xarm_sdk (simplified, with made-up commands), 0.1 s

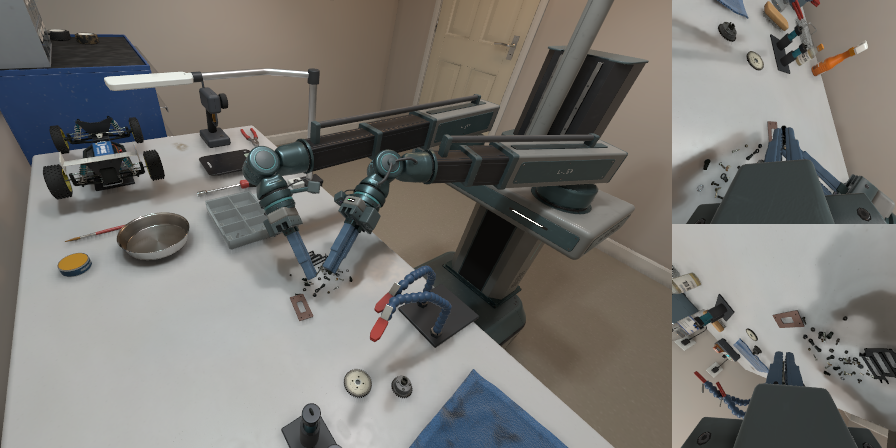R 764 38 806, -9 74 -66, -62 -56 -55, 4. L 732 62 833, 76 35 -55, 62 -13 77, 4. Camera 1006 419 1277, -49 -63 -61, -83 55 9
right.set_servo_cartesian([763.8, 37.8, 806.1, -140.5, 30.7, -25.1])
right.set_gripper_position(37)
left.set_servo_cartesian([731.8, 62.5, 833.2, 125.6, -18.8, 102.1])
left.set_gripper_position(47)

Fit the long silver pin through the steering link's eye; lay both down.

right.set_servo_cartesian([763.8, 37.8, 806.3, -140.5, 30.7, -25.1])
right.set_gripper_position(0)
left.set_servo_cartesian([735.9, 62.0, 828.8, 127.1, -18.6, 101.6])
left.set_gripper_position(3)
